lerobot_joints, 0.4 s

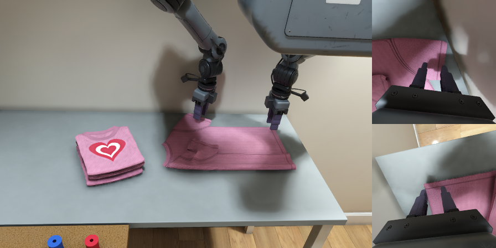R joints 55 23 -103 71 -54 -22 45, 421 -143 818, 0 0 -100, -100 0 0, 35. L joints 66 9 -124 59 -48 -9 20, 479 135 817, 6 9 -99, 80 -59 0, 34. Torso joints 692. Base. Camera -527 294 1476, 81 -9 -57, -6 -100 6
{"right_j1.pos": 55.4, "right_j2.pos": 22.6, "right_j3.pos": -103.0, "right_j4.pos": 71.2, "right_j5.pos": -54.3, "right_j6.pos": -21.7, "right_j7.pos": 45.3, "right_grip.pos": 37, "left_j1.pos": 65.6, "left_j2.pos": 9.5, "left_j3.pos": -123.6, "left_j4.pos": 59.2, "left_j5.pos": -48.3, "left_j6.pos": -9.3, "left_j7.pos": 19.5, "left_grip.pos": 37, "t1.pos": 692.3, "forward.pos": 0.0, "left.pos": 0.0, "turn_left.pos": 0.0}

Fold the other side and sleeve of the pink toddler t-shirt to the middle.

{"right_j1.pos": 55.1, "right_j2.pos": 22.2, "right_j3.pos": -103.1, "right_j4.pos": 70.2, "right_j5.pos": -53.8, "right_j6.pos": -21.5, "right_j7.pos": 44.8, "right_grip.pos": 34, "left_j1.pos": 65.1, "left_j2.pos": 9.1, "left_j3.pos": -123.8, "left_j4.pos": 57.9, "left_j5.pos": -47.9, "left_j6.pos": -8.8, "left_j7.pos": 18.9, "left_grip.pos": 37, "t1.pos": 692.2, "forward.pos": 0.1, "left.pos": -0.2, "turn_left.pos": 0.0}
